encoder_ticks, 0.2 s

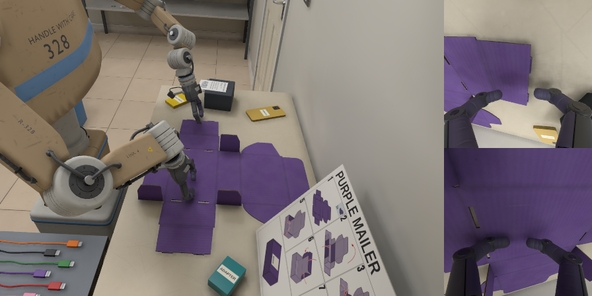R joints 43 19 -71 87 -53 -48 37, 393 -77 8, 32 23 -92, 0 97 24, 25, tips 0 -21 130, 0 20 131. L joints 44 47 -73 102 -48 -36 31, 392 237 22, 34 -21 -92, 0 97 -23, 49, tips 0 33 131, 0 -32 131. Torso joints 585. Base. Camera 450 -689 702, 2 75 -66, 100 2 6
2536,2264,1240,3039,1440,1497,2467,25,0,-21,130,0,20,131,2544,2579,1223,3203,1505,1640,2406,49,0,33,131,0,-32,131,585,0,0,2048

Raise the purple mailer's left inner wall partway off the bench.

2528,2271,1229,3029,1478,1515,2440,35,0,-31,137,0,21,131,2533,2555,1216,3183,1529,1629,2391,49,0,33,131,0,-32,132,584,0,0,2048
